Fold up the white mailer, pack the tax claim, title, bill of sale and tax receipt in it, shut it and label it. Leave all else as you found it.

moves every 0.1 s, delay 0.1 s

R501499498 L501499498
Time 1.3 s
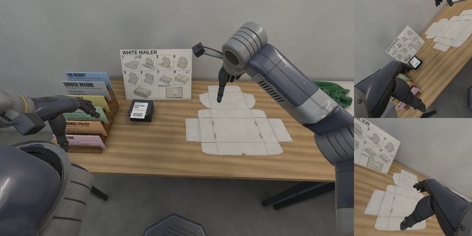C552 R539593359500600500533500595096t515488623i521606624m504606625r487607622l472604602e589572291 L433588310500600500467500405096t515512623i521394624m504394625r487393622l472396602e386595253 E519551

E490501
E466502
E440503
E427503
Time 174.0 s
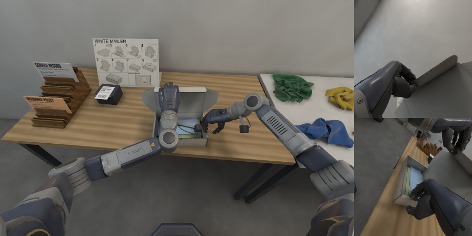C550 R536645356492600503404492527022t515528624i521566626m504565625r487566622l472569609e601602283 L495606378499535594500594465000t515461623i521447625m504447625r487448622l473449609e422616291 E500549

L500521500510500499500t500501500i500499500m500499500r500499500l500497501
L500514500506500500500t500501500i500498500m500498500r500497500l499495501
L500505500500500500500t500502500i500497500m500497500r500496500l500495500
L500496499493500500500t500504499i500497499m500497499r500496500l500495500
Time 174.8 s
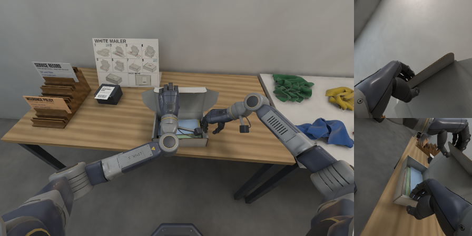C550 R536645356492600503404492527022t515528624i521566626m504565625r487566622l472569609e601602282 L495605375499545589500589455029t515474624i521429625m504429624r487431622l473433610e422617289 E500549

L500475485488500500500i500500501m500501501r500499500e501493509
L500473483488500500500i501504500m500503500e503492511
L500475484489500500500e505491512
L500485489494500500500r500501500e504493508
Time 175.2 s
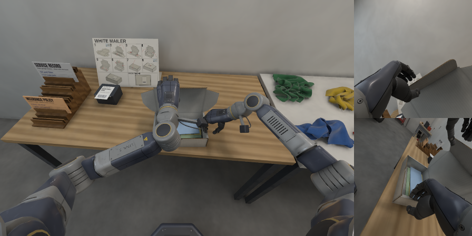C550 R536645356492600503404492527022t515528624i521566626m504565625r487566622l472569609e601602282 L495595368500560580500580440030t515475625i521430625m504430625r487430622l472429610e423614293 E500549

Rm499506503 L499495496i500501500m500501500
hold
hold
Rm500507503
hold
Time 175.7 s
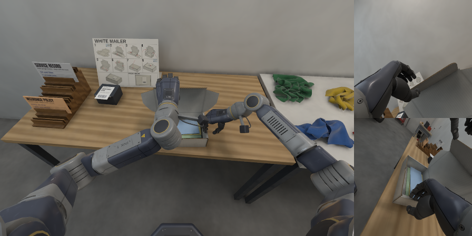C550 R536645356492600503404492527022t515528624i521566626m504565625r487566622l472569609e601602282 L495594367500561579500579439029t515475625i521431625m504431625r487431622l472429610e423613294 E500549

L500501500
hold
hold
hold
R500497498 L481500495495502491500
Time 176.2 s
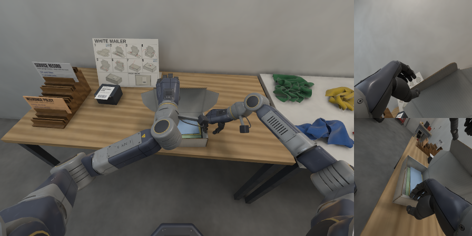C550 R536645356492600503404492527023t515528624i521566626m504566625r487566622l472569609e601602282 L495594367500561579500579439029t515475625i521431625m504431625r487431622l472429610e423613294 E500549

R501489499498501500500m499507503 L462500490490503482500m500499500r500499500
R502481499496508505500m499504501e505495498 L453498486488504479500e469514462
R505476499493515511500t500499500i500501500m500497498r500501500e507499491 L454499486488504479500e471510461
R508477501492518513500m501495498e506503488 L457501490488504478500e475508462
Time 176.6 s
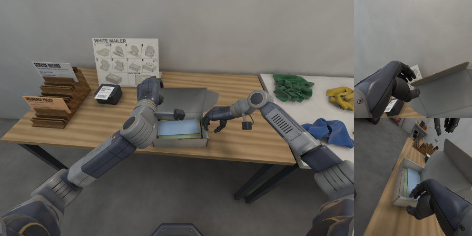C550 R538638355485599498409486538026t515528624i521566626m503571627r487566622l472569609e604601280 L478595362523570567518565426029t515475625i521431625m504430625r487430622l472429610e411619278 E500549

R510480504491519514500i500501500m501496498r500501500l500501500 L459503496488504478500t500501499i500499500l500499500e477505464
R511482507491519514500 L461507503488505479500t500501499
R512484510492519514500t501499500i500501500r500501500 L463510509488505479500t500501500
R513485513492519514500 L465513515488504479500
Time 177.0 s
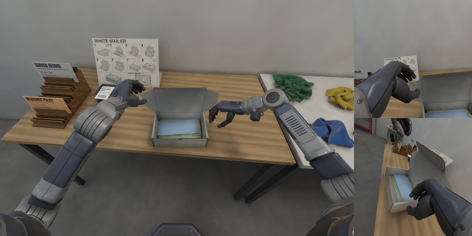C550 R542630358462592493428476565025t515527624i521567626m504567625r487567622l472569609e605603275 L462598363550569552530543415030t515476624i521430625m504430625r487430622l472428610e402620264 E500549

R514486514492519514500t500498500i500501500m500501500r500501500l500501500 L467515520488504479500i500499500m500499500r500499500l500499500
R513487513492518514500t500499500 L469517525488505478500t500501500
R514487513492518513500t500499500i500501500m500501500r500501500l500502500e502502494 L472519528488505478500
R514487513491519513500e503501494 L478521529488504479500
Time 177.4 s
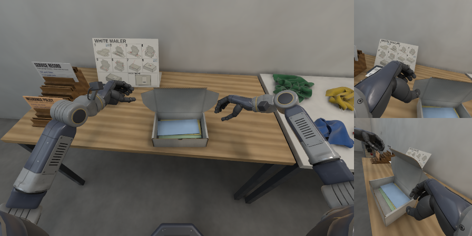C550 R547624365442581495455473585027t515526624i521568626m504568625r487569622l472570609e605605272 L449605373574557536533516407032t515477624i521429625m504430625r487429622l472427610e396615263 E500549

R513487513491519514500t500499500i500501500m500501500r500501500e501502494 L487522528489503481500
R513487513492519514500 L506521521494502488500
R514487513492519514500t500499500i500501500m500501500r500501500l501501500 L521518513
R513487512492518514500t500499500m500501500 L519510505
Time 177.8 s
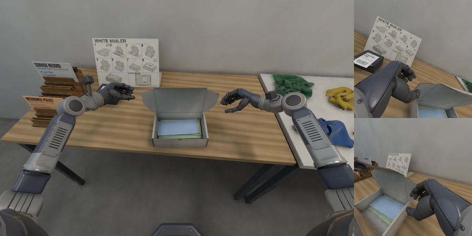C550 R552618370428569503483478596029t515525624i521569626m504569625r487569622l472571609e606606269 L449613382585545528531500405033t515477624i521429625m504429625r487429622l472427610e397613268 E500549

R513486511492518514500t500499500i500501500m500501500r500501500l500501500 Le500498503
R511487511492519513500t500499500
R508489512492519513500t500499500i500501500m500501500r500501500l500501500e504497497
R500494514493516512500e503496502
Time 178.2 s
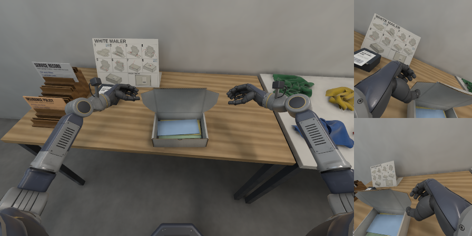C550 R557612378417552519518492598031t515524624i521570626m504570625r487571622l472573609e607607266 L452614383585545528532500405033t515477624i521429625m504429625r487429622l472427610e398614270 E500549

R491499515494513510500 L500500499
R483505512496508506500
R481508507 L500500499
R487506502
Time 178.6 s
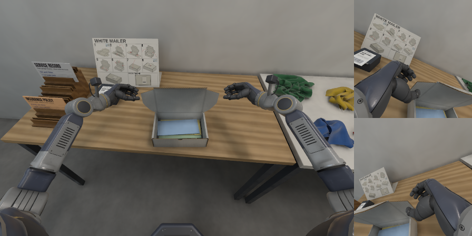C550 R552613383415546527530500595032t515524624i521571626m504571625r487571622l473573609e606606269 L452614383585545528532500405033t515477624i521429625m504429625r487429622l472427610e398614270 E500549

hold
hold
hold
hold
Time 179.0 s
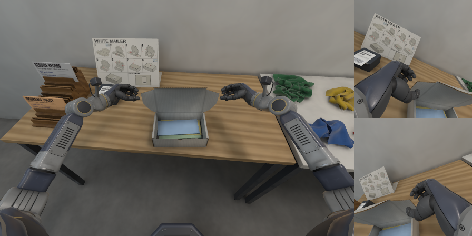C550 R550614384415546527531500595032t515524624i521571626m504571625r487571622l473573609e605607270 L452614383585545528532500405033t515477624i521429625m504429625r487429622l472427610e398614270 E500549

hold
R490504502t500501500i500498500m500499500r500495500l500495500 L509504502t500495500i500504500m500505500r500505500l500504500
R482509505t501505499i500496499m500498499r500493500l500493500 L518509505
R479512506t500503500i500496500m500496500r500497500l500498500 L522511507t500495500i500504500m500505500r500505500l500505499
R481510506500501500500t500503500i500495500m500495500r500494500l500495500e494501509 L520510507t500496500i500504500m500505500r500505500l500506499
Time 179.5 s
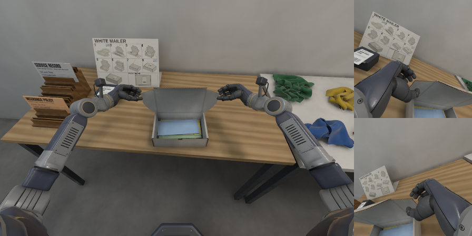C550 R546616385415546527530500595029t515525624i521569625m504570625r487567622l473569609e604607272 L456616385585545528531500405026t515474624i521432625m504433625r487433622l472430610e400614272 E500549

R488505503t500502500i500496500m500496500r500494500l500495500e497499506 L512506503t500496500i500504500m500505500r500505500l500506500
R496501499t500503500i500494500m500495500r501500500e499500503 Lt500496500i500504500m500505500r500505500l500505500
Rt500503500i500495500m500495500l500494500e499500501 L500499498t500496500i500504500m500505500r500505500l500505500
Rt500503500i500495500m500495500l500494500 Lt500496500i500504500m500505500r500506500l500505500
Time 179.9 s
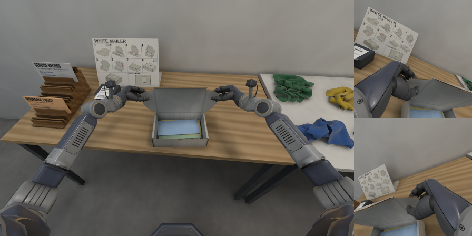C550 R541619387415546528531500595020t515528624i521563625m504564625r487562622l472563609e602608274 L461619386585545528531500405016t515469624i521437625m504439625r487438622l472437609e402615274 E500549

Rt500503501i500494500m500495500r500501500l500494500 Lt500496500i500504500m500505500r500501500l500505500
Rt500503500i500495500m500495500l500494500 Lt500496500i500504500m500505500l501505500
Rt500504500i500494500m500495500l500495500 Lt500496500i500504500m500505500l501505500
R500499498500501500500t500505500i500494500m500495500 L500499498500499500500t500496500i500505500m500501500r500499500
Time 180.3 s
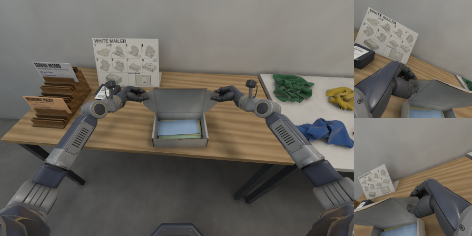C550 R541619386415546528531500595010t515532625i521556626m504558625r488565622l472556610e602608274 L461619386585545528532500405005t515464624i521442625m504445625r487441622l472444609e402615274 E500549

R498500493500506500500m500501500 L501500493500493500500t500501500i500505500l500502500
R496500488500512500500t500505500 L504500488500487500500i500505500
R494499485500515500500t500502500i500497499m500499499r500499500l500499500 L505500485500484500500t500494498i500501499m500504498r500502499l500503500e519522484
R493499484501517501500t500506498i499494498m500496499r500498499l501495499 L506499485500483500500t501488496i499502498m500505498
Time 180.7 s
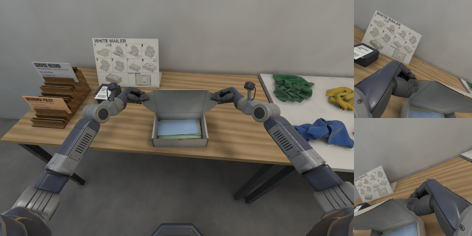C550 R541619384419546535540500592003t515536625i521552626m504557626r488565622l472553610e602610270 L462620384581546537541500409003t515464625i521448626m504445626r487440622l472447609e405619270 E500549

R491499485501517501500t501510496i499491497m500495498l502495499e463537484 L508500485500484499500t502483495i499504498m500506498
R488500487500515501500t502514495i499490496m500495498r500498499e462529488 L512500486500485499500i499505498r501503499
R486501487500514500500l500499500e462524490 L513501487500486499500t503488496m500508496
R485501487500514500500t504511496i499489496e464521492 L515501487500487499500i500507497
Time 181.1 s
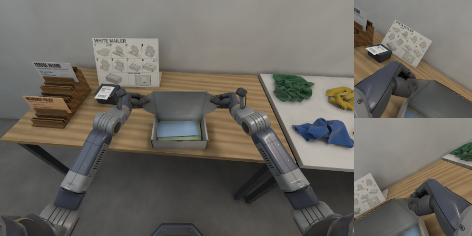C550 R539619380430546554561500579000t514539624i521551626m504555625r488563621l473549609e588624263 L463619380569546556562501422000t513459624i520447625m504444627r487439622l472450609e418629263 E500549

R482501488500512501500i498488495m500494498 L517502488500488499500m501509496
R480501491500510501500i498486495 L520502491500490499500t504491497i500509496l500498501
R478501493501509500500t503508497i498487495m501493497 L522501493500491499500
R476502494501508500500t503507498m501492497l501503501 L523501494500492500500i499509496m501509496l499495502
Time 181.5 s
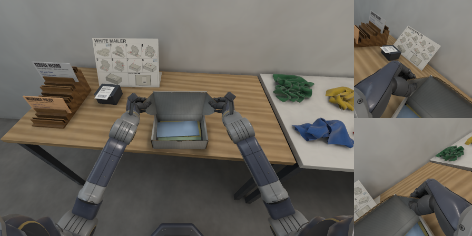C550 R536619376442546568576500565000t514542623i522555627m503556626r488562621l472546608e575631260 L466620376557545569577501436000t514457623i521444626m504443627r488441621l472453608e428633260 E500549

R476501496500507500500 L523501497500494500500t501494497i499511496m501510495l501496501
R478501499500505500500t502506498 L522501499500496499500m500509496
R477501501500503500500m500491496l501505502 L524501500500498499500t498492497m500509496
R478501501500503501500t499508497m500495498l501501500 L523502501500498499500
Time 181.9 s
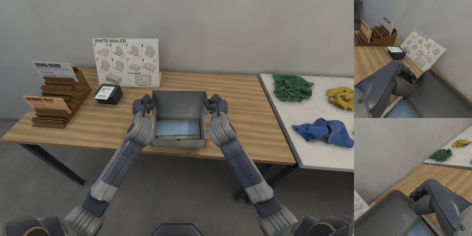C550 R531619375453546575585499553001t517540624i522558628m504555626r488562621l472548609e570632263 L471620375546545576585501448002t518459623i521441626m504443627r488443621l473450609e432633264 E500549

R480502500500500501500t499511496i498483494 L522502500500500499500t498488496i500513496m501509497
R483502500
hold
R486503500500495501500
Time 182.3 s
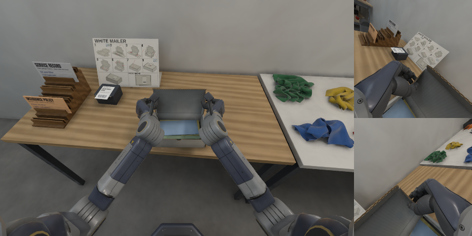C550 R529619376459546579588499547003t519541623i521561628m503557627r488562621l473549609e568631267 L473619376540545580589501455004t519458623i521437627m503440628r488443621l473450609e433632269 E500549

R486503499
R486503499
Rt498509497i499482495m501493497 Lt498491497i499515496m501511496
R490503499499492501500t499504499i500492498m501497499 L510503499499509499500t499496498i500507498m501505498
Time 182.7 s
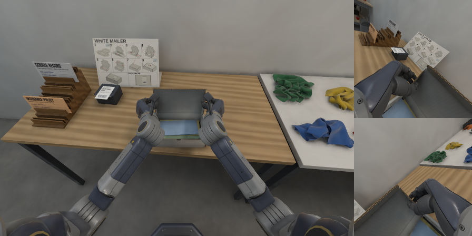C550 R529619376459546579589499546003t519541623i521562628m503558627r488562621l473549609e568631267 L473619376540545580589501455004t519458623i521436627m503440628r488443621l473450609e433632269 E500549

R495503499499488501500t500499500i500499500m500500499 L504503499499513499500t500501500i501500500m500499500
R499502498500487501500t500498500i500501500m500501500r500502500l500502500 L497502499499515499500t500502500i500499500m500499500r500498500l500498500
R503502498500488501500t499497500i499502500m500502500r500504500l500504500e509501487 L492502500500514499500t500502500i500498500m500498500r500496500l500496500
R508501499500487500500t499497500i499505500m500503500r500505500l499505500 L487501501500515500500t500503500i499498499m500497499r500495500l500495500e488500487
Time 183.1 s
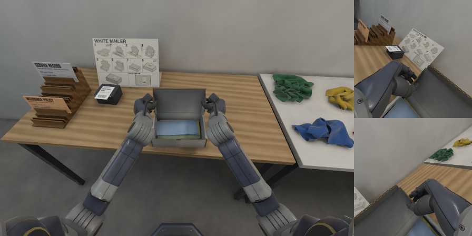C550 R529619375450545574582500557008t520539624i522564629m503559627r488563621l473550609e569632264 L472620376551546573582500443009t519460623i521433628m503437629r488442621l473449609e431633265 E500549

R513498500500484500500t498489500i499510498m500508499r500510500l499512501 L484498501500516500500t498510500i500495498m500489499r500491500l499487500e483498491
R516496500500483500500t497484501i500511496m500511499r500511501l499517501 L482495501500516500500t497515501i500491498m501489498r500490500l499483501
R518495500500483500500t497494501i500506497m500501499r500503501l500508500 L482494500500516500500t497507501i500500499m501498498r500497501l500493500
R520492499500483500500t498497500i501500498m501501499r500502500l501507500e546477501 L480493499500517500500t498508500i500499499m501499498r500496501l501491500
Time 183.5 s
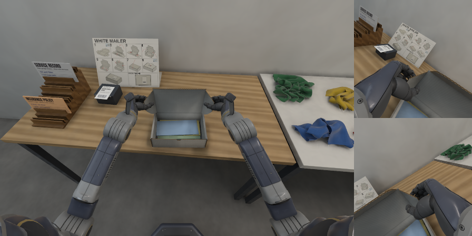C550 R535619375434546560567500574029t517526624i521572626m503569626r488574621l472565610e577631259 L466619376566546560567500426029t517471624i521427626m504427627r488432621l472433610e425633260 E500549

R523490497500482500500t498496500i500501500m501504500r500503500l501509500e556466502 L478491498500518500500t499506500r500496500l501492500
R525491496499482500500t499497500i500498500m500504500r500501500l500507500e558458501 L476490497500518500500t499505500i499500500m500500499r499497500l500494500
R524493498500481496500t499495500i500501500m500505500r500501500l500506500e551454505 L476492498500519504500t499504500i500499500m500499500r500497500l500496500
R523495501501480490500i500501500r500499500l500504500e534461510 L478495501501521509500i500499500r500498500
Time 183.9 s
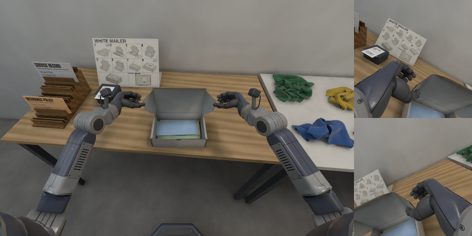C550 R545615374421548537542498591034t515523624i521572625m504571625r488575622l472573610e604613260 L455615374580548537542502409035t515478624i521428625m504428625r487428622l472426609e404623261 E500549

R519497505502480487500r500499500e519471515 L482498504502521513500t500502500m500498500r500498500l500498500
R512499507503480486500t500498500i500501500m500501500 L487500507503519515500t500502500i500499500r500498500l500498500
R504500508503481484500i500501500 L496500509504519516500
R497499510504481484500i500501500m500501500 L503499510504519516500i500499500m500499500
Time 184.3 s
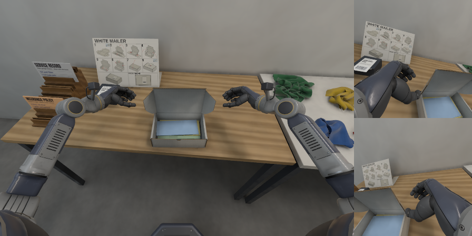C550 R552615376423561519516490598038t515520624i521573625m504574625r488575622l472576610e609604265 L449616376577562518515510402038t515480624i521427625m504426625r488426622l472424609e395612267 E500549

R491499511504481484500r500501500 L509499511504519516500
R486499512503481484500t500499500i500501500m500501500l500501500 L513499512504519516500t500501500i500499500r500499500
R484498512503481484500 L515498512503519516500
R484498512504481484500t500499500i500501500m500501500 L516498512503518516500i500499500m500499500l500499500
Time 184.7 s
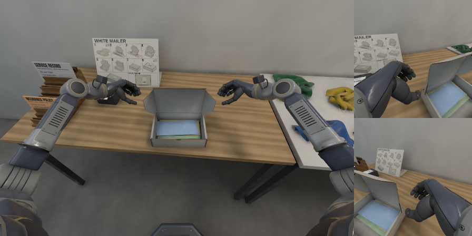C550 R548616380438578501484485598040t515519624i521575625m504575625r488575622l472577610e608596279 L452616381562578501483515403040t515481624i521426625m504426625r488425622l472423609e394602280 E500549

R484499512504482484500e486475534 L517499512504518516500
R484499512504482484500t500499500r500501500l500501500 L517499511504518516500t500501500i500499500r500499500l500499500
R485499511503483485500 L516499510504517515500
R486499509503485487500 L513499509503515513500
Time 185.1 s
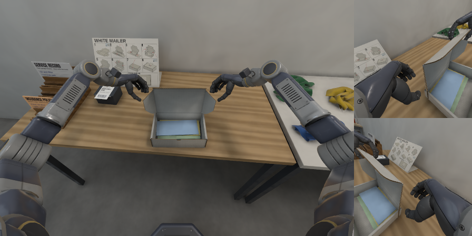C550 R542616386459591491454488588042t515518624i521575625m504575625r488576622l472578610e601585293 L459616386540591491453512412042t515481624i521425625m504425625r488424622l472422609e400591295 E500549

R491499505502491492500 L508499505502509508500
R497499501501497497500
hold
L500499498500500500500
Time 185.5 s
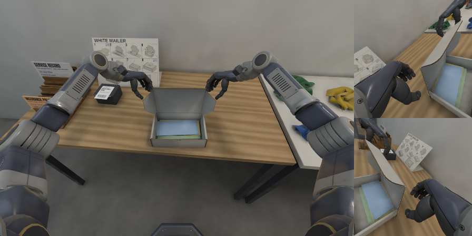C550 R539616388470595489443491582042t515518624i521575625m504575625r488576622l472578610e596581300 L461616388530595489443509419042t515482624i521424625m504425625r488424622l472422609e405586301 E500549

hold
hold
hold
hold
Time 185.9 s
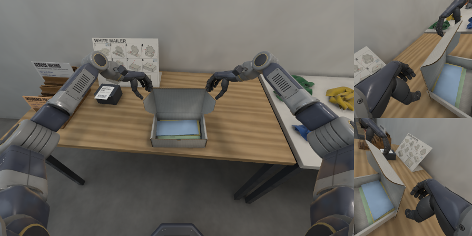C550 R539616388470595489443491582042t515518624i521575625m504575625r488576622l472578610e596581300 L462617388530595489442509419042t515482624i521424625m504425625r488424622l472422609e405585302 E500549

L500499498
L500499497
hold
hold
hold
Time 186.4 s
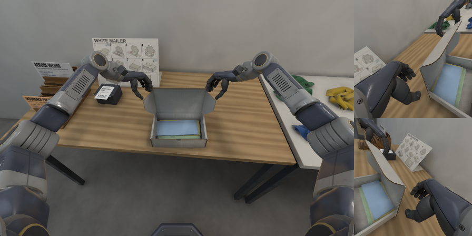C550 R539616388470595489443491582042t515518624i521575625m504575625r488576622l472578610e596581300 L462616388530595489442509419042t515482624i521424625m504425625r488424622l472422609e405586301 E500549

R495500494 L505499495e499498500
R490500490 L509499491
R488499489 L511499489500501500500
R489499489 L511500488
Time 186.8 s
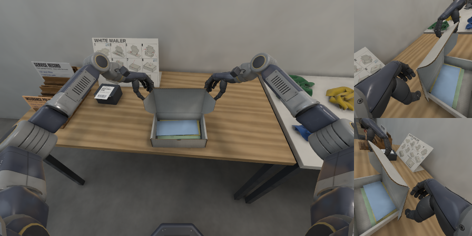C550 R536616385470595489443491582042t515518624i521575625m504575625r488576622l472578610e596581299 L464616386530595489442509419042t515482624i521424625m504425625r488424622l472422609e404585301 E500549

R489501488500501500500 L510502488
R489502487 L510502489
R489503487 L510503488
R489503488t501501500e502500498 L510503488
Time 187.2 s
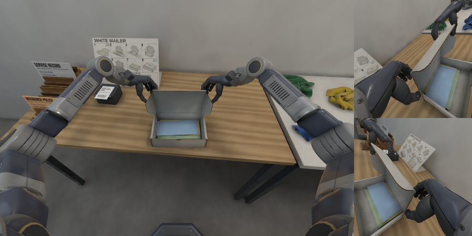C550 R532617381470595490444491582044t514517624i521576625m504575625r488576622l472578610e598583297 L469617381530595489442509419043t514483624i521424625m504425625r488424622l472422609e403588299 E500549

R489504489 L510503489
R489504489t502502500 L510504489t502498500
R489504490t502503500 L510505489
R490505489 L509505489501500499500t502497500
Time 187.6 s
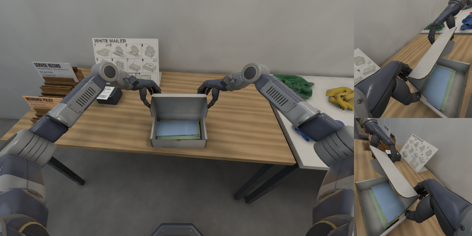C550 R527619377470595490444491582045t514515624i521576625m504575625r488576622l472578610e600584296 L473619377530595489442509419045t514484624i521423625m504425625r488424622l472422609e402590297 E500549

R494510485503499502500t503505500i501499500 L506509486504500497500t502495500i500502500m500501500r500505500l500505500
R497513481507499504500 L502513481506500496500t501491500i500504500m500502500e491520480
R499515479508500505500t503505500 L500515479507500495500t501491499e490523474
R499515480508500506500t502506500 L499515480508501494500r500502500l500502500
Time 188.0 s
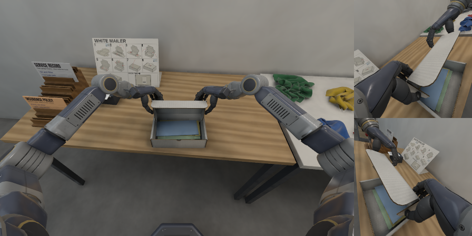C550 R525623371466594496444483581045t515516625i521577626m504575625r488576622l472578610e602589290 L475623371534594495443516420042t514482624i521424625m504426625r488428622l472427609e399596292 E500549

R500514484507500505500 L499515485507501495500t501496500i500503500
R501514488505500504500i500498500 L498514489505500496500t502498500i500502500r500501500
R502514490505500504500 L497515490505500496500t502499500m500499500
R503514491505500503500t502505499i500497499e500517482 L496515490505500497500t501499500
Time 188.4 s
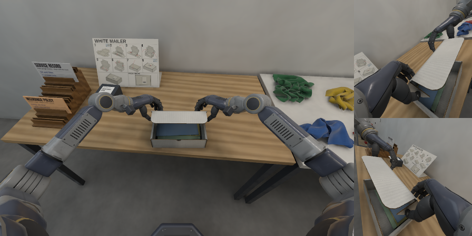C550 R526630365458591506446470579044t515517625i522577626m504575625r488576622l472578610e604602277 L474630365542591505445531423042t514482624i521423625m504426625r488430622l472428610e398609278 E500549

R503514491505500503500t502505499e499515483 L496515491505500497500t501499500i500501500
R503512491505500503500i499496500 L496513492505500497500t501499500
R502507495 L497509494t501499500
R501503498i499495500 L499504497
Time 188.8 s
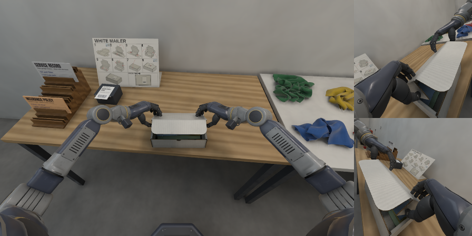C550 R527634362455588512448462577043t515519624i521577625m504576626r488576622l472578610e604607271 L473634363546588511446538425044t514483624i521422626m504425625r488430622l472428610e399614271 E500549

Lt502499500
hold
R500500499500500500500 L500500499500500500500
Rt501503500i499495500
